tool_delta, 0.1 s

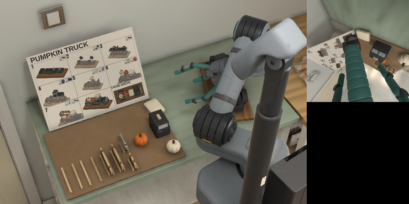R 88 1345 1330, -77 59 25, 56 81 -19, 114. Base. Camera 1519, -2 73 68, 100 2 0

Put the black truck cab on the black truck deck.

R472495524501479485500 B500500500
